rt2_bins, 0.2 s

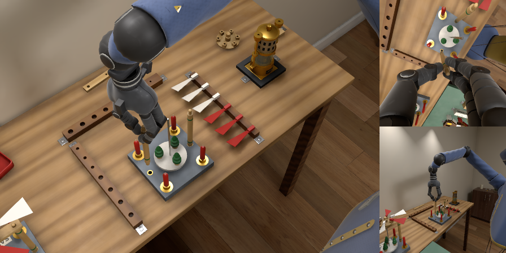R 651 138 1078, -6 -2 -100, -97 -22 6, 0, tips 0 -10 177, 15 14 179, -15 11 178. Base. Camera 192 506 1972, 35 -42 -84, -76 -64 0

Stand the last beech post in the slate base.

0 127 129 107 128 128 128 255 128 128 128 128 128 128 128 128 128 128 128 128
